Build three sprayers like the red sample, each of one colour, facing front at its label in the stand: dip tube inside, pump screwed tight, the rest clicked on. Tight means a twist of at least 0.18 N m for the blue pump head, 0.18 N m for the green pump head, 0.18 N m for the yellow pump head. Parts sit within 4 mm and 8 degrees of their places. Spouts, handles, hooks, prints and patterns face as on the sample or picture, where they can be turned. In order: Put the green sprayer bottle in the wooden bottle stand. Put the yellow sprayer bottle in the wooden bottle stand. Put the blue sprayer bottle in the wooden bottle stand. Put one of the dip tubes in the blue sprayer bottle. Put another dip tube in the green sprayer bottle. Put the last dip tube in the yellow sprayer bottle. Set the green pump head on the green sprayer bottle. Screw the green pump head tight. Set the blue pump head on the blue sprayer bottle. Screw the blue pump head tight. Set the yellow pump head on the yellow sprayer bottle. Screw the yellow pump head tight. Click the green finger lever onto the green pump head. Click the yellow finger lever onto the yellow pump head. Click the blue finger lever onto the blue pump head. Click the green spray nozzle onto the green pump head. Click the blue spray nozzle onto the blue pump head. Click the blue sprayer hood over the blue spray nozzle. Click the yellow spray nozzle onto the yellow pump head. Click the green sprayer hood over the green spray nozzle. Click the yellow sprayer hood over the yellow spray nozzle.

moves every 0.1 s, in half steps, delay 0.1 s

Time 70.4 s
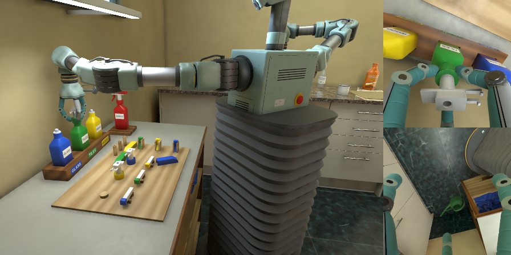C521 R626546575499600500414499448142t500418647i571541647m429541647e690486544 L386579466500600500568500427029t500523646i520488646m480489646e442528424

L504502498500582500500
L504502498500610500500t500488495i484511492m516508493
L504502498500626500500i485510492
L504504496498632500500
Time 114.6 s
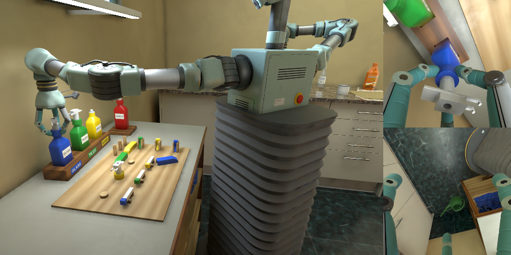C521 R626546575500600500414500448142t500418647i571541647m429541647e690486544 L383580434500600500599500486030t500522646i519489646m479488646e447529405

L502500498500566500500
L504500498500598500500t500491496i488507494m512507494
L502502498500620500500t500489495i486508493m514508493
L502500496500630500500t500488495i485509493m515508493
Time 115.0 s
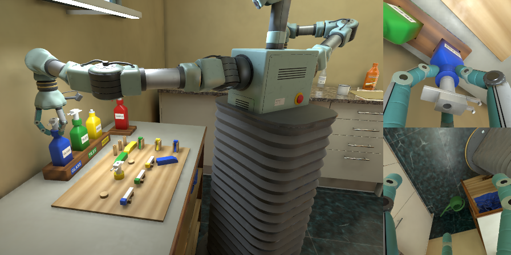C521 R626546575500600500414500448142t500418647i571541647m429541647e690486544 L383580434500600500583500444030t500522646i519489646m479488646e447529405

L502500496500632500500i484509492m516509492
L502500498500634502500t500488495
L500500498500634502500
L500500498500634500500
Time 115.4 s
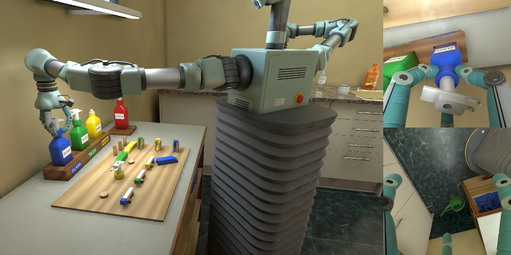C521 R626546575500600500414500448142t500418647i571541647m429541647e690486544 L383580434499600500512501401029t500522646i519488646m479488646e447528404

L500500498500632500500
L500500498500632500500
L500500498500632502500
L502500500500634502500
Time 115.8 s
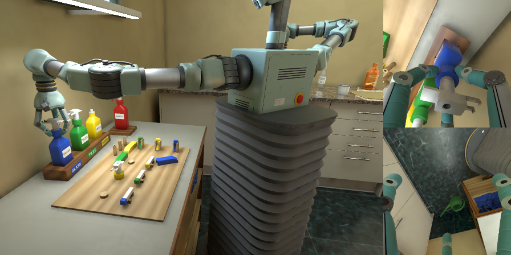C521 R626546575500600500414500448142t500418647i571541647m429541647e690486544 L383580434500600501425501434029t500522646i519488646m479488646e447528405

L502500500500634502500
L502500500500634500500
L500500500500632500500
L502500500500632500500
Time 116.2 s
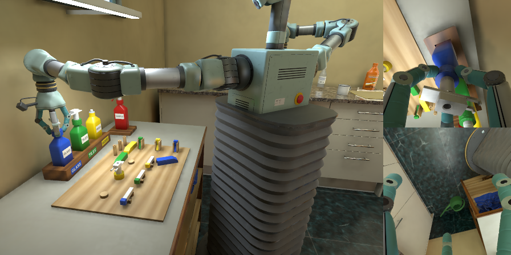C521 R626546575500600500414500448142t500418647i571541647m429541647e690486544 L383580434500600501400500504029t500522646i519488646m479488646e447528405

L502500500500622502500
L502500500500604502500
L502500498500572502500
L502500498500536500500
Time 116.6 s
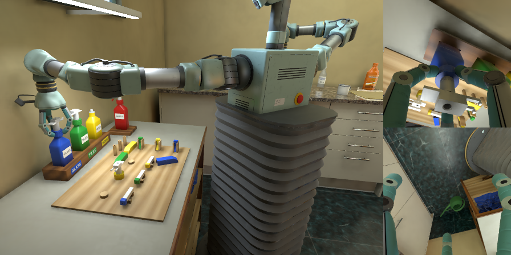C521 R626546575500600500414500448142t500418647i571541647m429541647e690486544 L383581434500600501429500570029t500522646i519488646m479488646e447528405

hold
hold
hold
L504496500498496502500t500494498i492505497m509504497
L506494500498486502500t500499500i499500500m501500500
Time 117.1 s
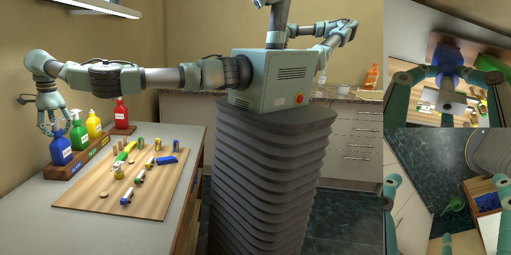C521 R626546575500600500414500448142t500418647i571541647m429541647e690486544 L383581434500600501436500577029t500522646i519488646m479488646e447528405

L506494500500462502500t500501500i501499500m499499500
L504496500500436500500t500503500i502499500m498499500
L504496500500406500500t500504499i503498499m497499499
L502496500500386500500t500505500i505497500m496499500
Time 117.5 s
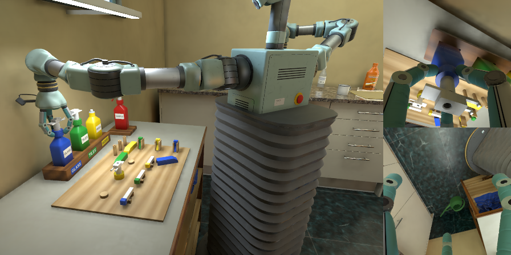C521 R626546575500600500414500448142t500418647i571541647m429541647e690486544 L383580434500600500421500562034t500524647i521488647m477486646e447528404

L502496500502374500500m497499500
L504496498502370500500
L504496500500370500500t500501500
L504496498500370500500t500501500
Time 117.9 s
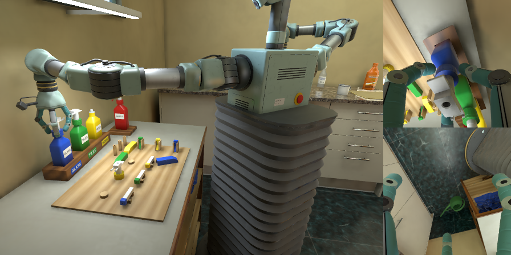C521 R626546575500600500414500448142t500418647i571541647m429541647e690486544 L383580434500600500402500478043t500529646i525485647m474485646e447528404

L502498500500372500500
L502498498500372500500
L502496500500370500500
L504496500500370500500
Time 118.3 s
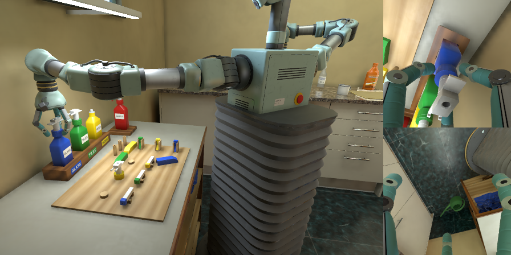C521 R626546575500600500414500448142t500418647i571541647m429541647e690486544 L383580434500600500442500419043t500530646i525485647m474485646e447529405

L504496500500370500500
L504496500500372500500
L504498498502372500500
L504498498502370502500e500498498
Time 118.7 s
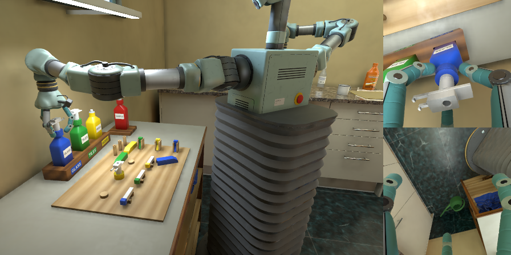C521 R626546575500600500414500448142t500418647i571541647m429541647e690486544 L383580434500600500532500405044t500530646i525485647m474485646e447529405

L502496498500370500500
L502496500500374500500
L504498500500390500500
L504498498500414500500
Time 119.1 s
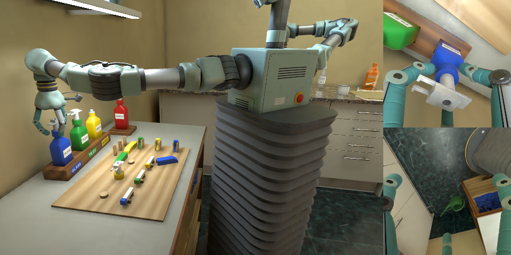C521 R626546575500600500414500448142t500418647i571541647m429541647e690485545 L383580435500600500592500460044t500530646i525485647m474485646e447530405

L502496498500450500500
L502496498500478500500
hold
L504496500
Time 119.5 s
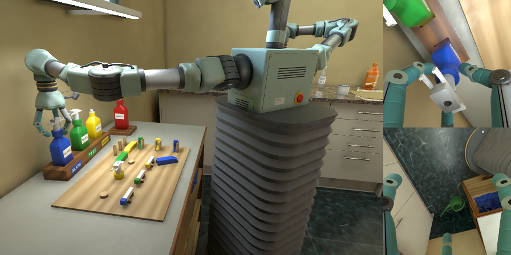C521 R626546575500600500414500448142t500418647i571541647m429541647e690485545 L383580434500600500599500489044t500530646i525485647m474485646e447530405

hold
Lt500495500i496503500m504502500
hold
Lt500495500i495503500
Lt500495500i495503500m504502501
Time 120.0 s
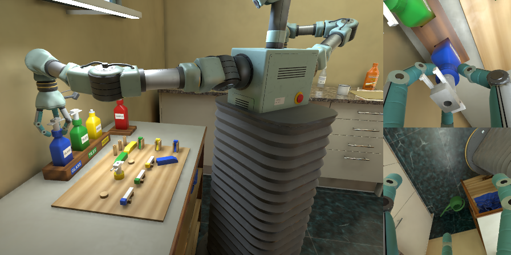C521 R626546575500600500414500448142t500418647i571541647m429541647e690485545 L383580434500600500599500490037t500526647i523487647m476487646e447530405

Lt500495500i495503500
Lt500501500i500500499m504502500
Lt500494498i492505496m507504497
Lt500483492i479512488m519511489
Lt500479490i475515485m523513486
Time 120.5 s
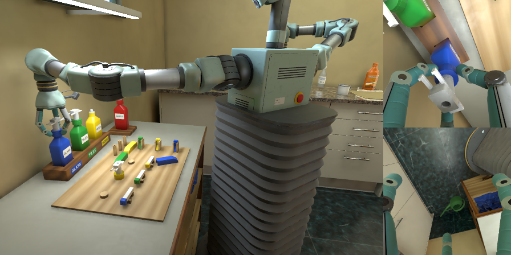C521 R626546575500600500414500448142t500418647i571541647m429541647e690485545 L383580434500600500599500489032t500524647i521488647m479488647e447530405

Lt500481491i476514486
L504496500500512502500
L504496498500530502500
L504496498500560500500
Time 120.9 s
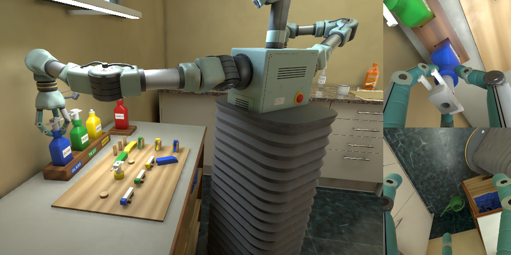C521 R626546575500600500414500448142t500418647i571541647m429541647e690485545 L383580435500600500599500487029t500522646i520489646m480489646e447530405

L504496496500592500500
L502496498500614500500
L502496498500622502500
L504498498500624500500t500480491i475515486m524513486
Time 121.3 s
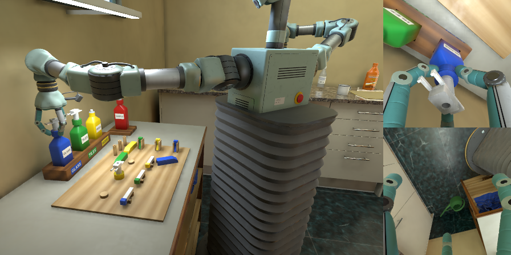C521 R626546575500600500414500448142t500418647i571541647m429541647e690485545 L383580434500600500580500439029t500522646i520488646m480489646e447529405

L504498498500626500500t500482491i477514487m522512487
L504498498500626500500
L502496498500626500500t500479490i474516484m525514485
L502496498500624502500t500477488i471518481m528515482
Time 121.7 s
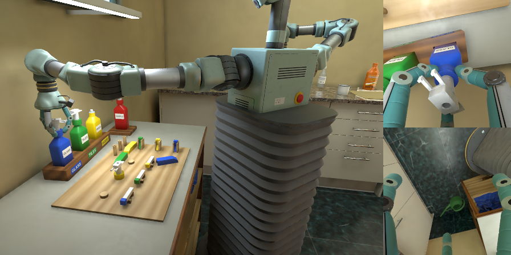C521 R626546575500600500414500448142t500418647i571541647m429541647e690485545 L383581434500600500511500401029t500522646i519488646m480489646e447529404

L502496498500624502500t500474486i469519478m531517479
L504498498500626502500
L504498498500626500500
L502498498500626500500t500475486
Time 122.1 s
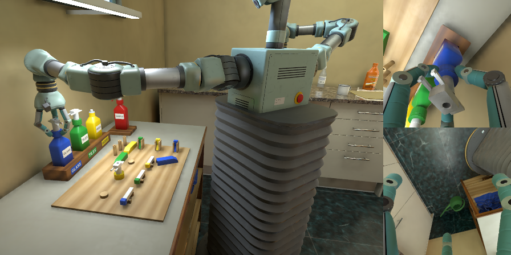C521 R626546575500600500414500448142t500418647i571541647m429541647e690485545 L383581434500600501435500424029t500522646i519489646m480489646e447528404

L502496498500624500500
L502496498498618502500t500477488i471518482m528515482
L500496496498604502500t500476487i470519480m530515480
L500496496500584502500t500481491i477516486m524512486
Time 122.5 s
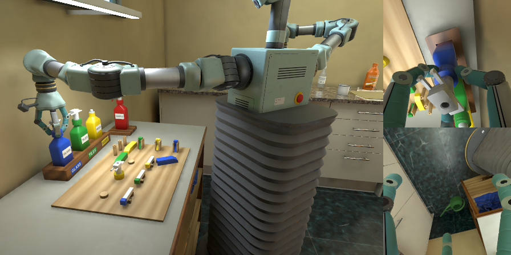C521 R626546575500600500414500448142t500418647i571541647m429541647e690485545 L383581434501600501400501493029t500522646i519488646m480489646e447528405

L500498496500562500500m526510486
L502498498500540500500t500479489i476521483m530509483
Lt500476487i475524480m534509480
Lt500475486i475525479m536508479
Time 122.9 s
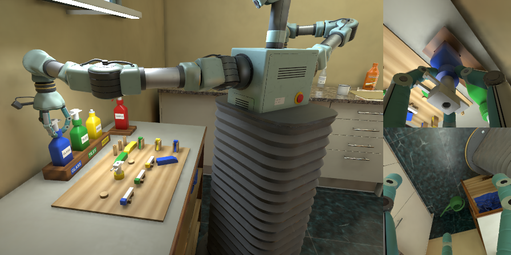C521 R626546575500600500414500448142t500418647i571541647m429541647e690485545 L383581433500600501407500538028t500522646i515485646m477494645e447528405

Li476526479m537507478
Lm537506479
Li476527480
L504496500i476528479m537505479
L506496502
L506496504i477529479m538504479
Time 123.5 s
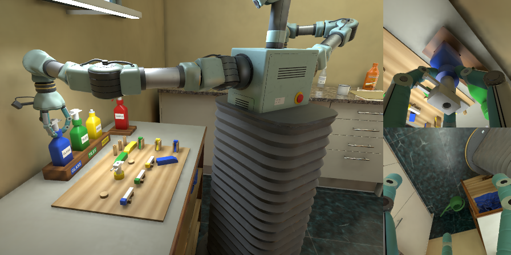C521 R626546575500600500414500448142t500418647i571541647m429541647e690485545 L383581433500600501407500538028t500521646i516486646m478494645e447528405

hold
hold
Lt499475487i477530479m538503479
hold
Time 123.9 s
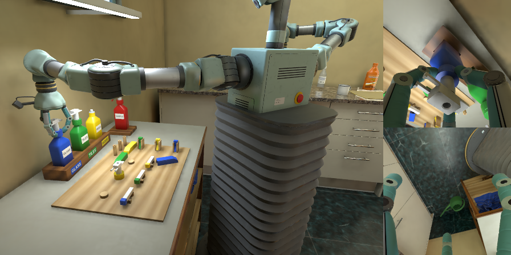C521 R626546575500600500414500448142t500418647i571541647m429541647e690485545 L383581434500600501407500538028t500521646i516486646m478493645e447528405

L504498500t500487494i485516490m521502491
Lt500500499i499500500m500501500
Lt500502500i501499500m499500500
L504498498500500500500t500502500i502499500m498499500
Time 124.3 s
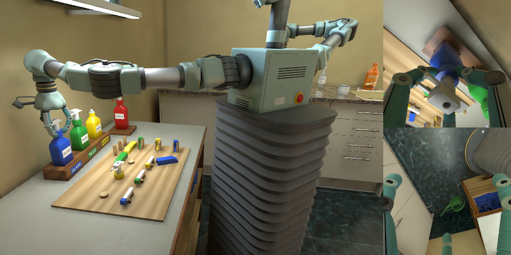C521 R626546575500600500414500448142t500418647i571541647m429541647e690485545 L383581434500600501408500538031t500523646i517485646m477493646e447528405

L502494498500486500500t500503500i503499500m498498500
L502490498500466500500t500508500i508497500m494494500
L502486500500452500500t500516500i516494500m488488500
L504484498500446500500t500516500i517494500m488488500
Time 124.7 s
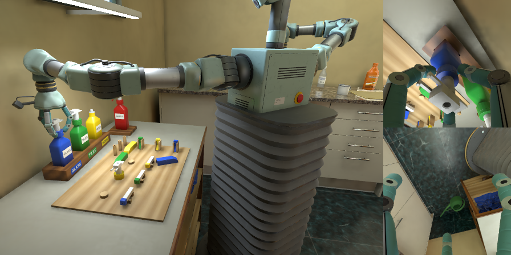C521 R626546575500600500414500448142t500418647i571541647m429541647e690485545 L383580434500600501403500526043t500530646i523483646m472489646e447528405

L504486498500456500500i512496500
Lt500505501
Lm499498501
Li501500500
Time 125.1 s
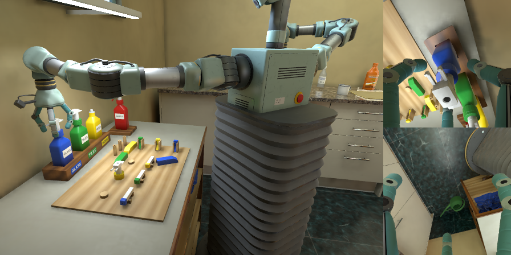C521 R626546575500600500414500448142t500418647i571541647m429541647e690485545 L383579434500600501400500502072t500544647i537478647m462479647e447528405

Lm500499500
L504490500
L504460500
L506426500
L518404496500496500500
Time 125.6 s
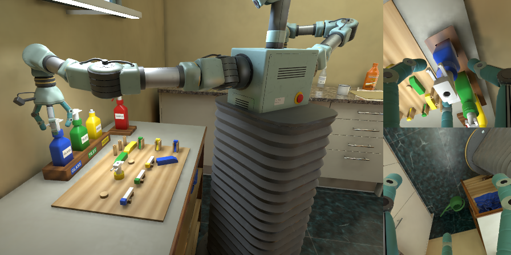C521 R626546575500600500414500448142t500418647i571541647m429541647e690485545 L383575434500600501400500502072t500544647i538478647m462478646e447528405

L536410494500492500500
L568450487498488502500
L598496481498484502500
L618534477498480500500e563482385
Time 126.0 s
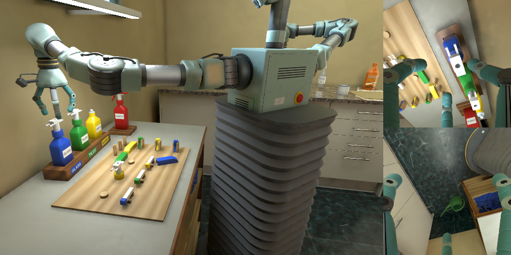C521 R626546575500600500414500448142t500418647i571541647m429541647e690485545 L393562432499600500400499495072t500544647i538478647m462478646e451523396

L622558479502476498500e569486395
L618576483502476498500e565502411
L614586485502478498500e561508425
L608590485502478498500e557516435
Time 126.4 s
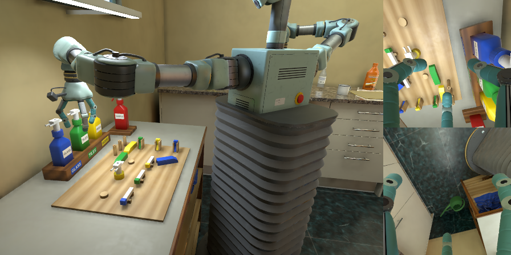C521 R626546574500600500414500448142t500418647i571541647m429541647e690485545 L413573429499600499402498482072t500544647i538478647m462478646e461521381

L604592483502478498500e553522443
L598588483502480498500
L590582485502482498500
L572564489502484498500
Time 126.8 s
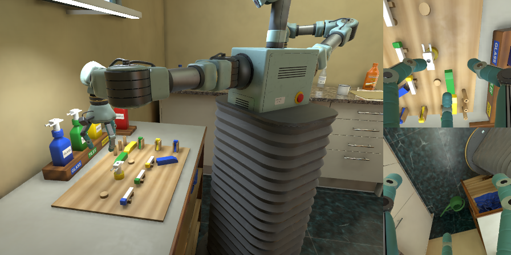C521 R626546575500600500414500448142t500418647i571541647m429541647e690485545 L431590426499600500405499469072t500544647i538478647m462478646e472525370

L552544491
L528522496500494500500
L512508498
hold
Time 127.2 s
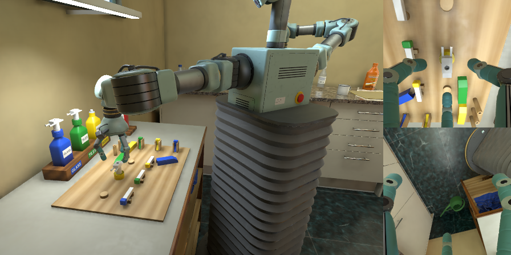C521 R626546575500600500414499448142t500418647i571541647m429541647e690485545 L440599425500600500407500463072t500544647i538478647m462478646e477527366

hold
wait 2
L500498496
hold
hold
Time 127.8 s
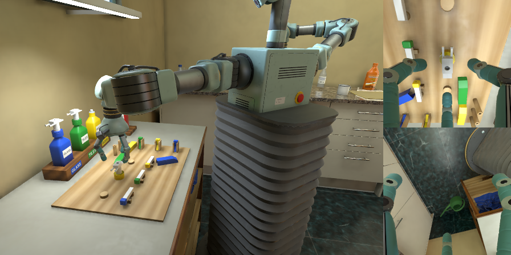C521 R626546575500600500414500448142t500418647i571541647m429541647e690485545 L440599424500600500407500463072t500544647i538478647m462478646e477527366

hold
L502526498e498518502
L502554498e494526506
L500572498
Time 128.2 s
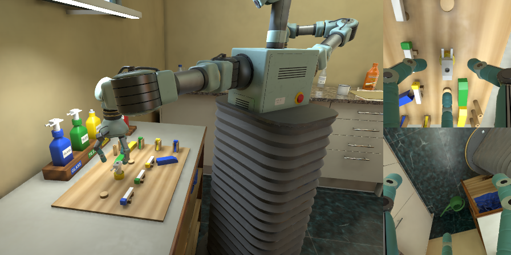C521 R626546575500600500414500448142t500418647i571541647m429541647e690485545 L440602424500600500407500463072t500544647i538478647m462478646e477528366

L500570500502500500500
L500562498
L502548498
L502526498
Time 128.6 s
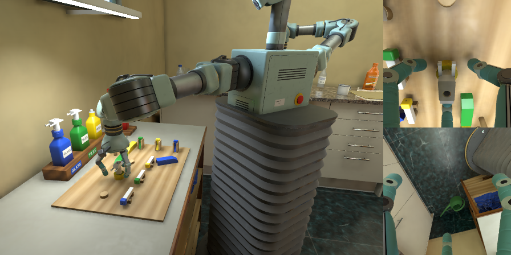C521 R626546575500600500414500448142t500418647i571541647m429541647e690486544 L440616424500600500407500463072t500544647i538478647m462478646e474532368

hold
hold
hold
Lt500494499i496503500m504502500
hold
